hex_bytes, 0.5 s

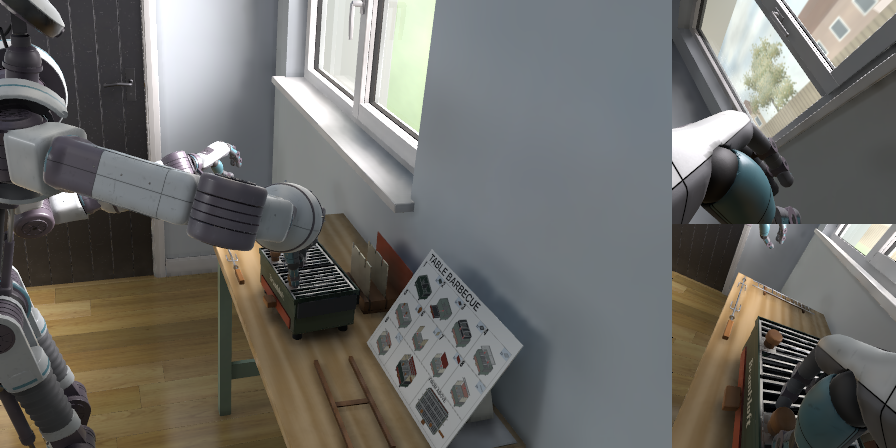R -45 893 1556, 0 100 1, 3 -1 100, 10, tips 16 37 153, 28 80 155, 9 55 87. L -291 869 2216, 39 69 61, -36 73 -59, 24, tips 22 -36 153, 30 -80 155, 6 -81 155. Base. Camera 1053, 3 43 90, 100 -7 0

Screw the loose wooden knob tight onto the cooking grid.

800800800800800800D937DF72B81A7F98C4824800800800800800800800800800CB3800800800800800800800800800800800800
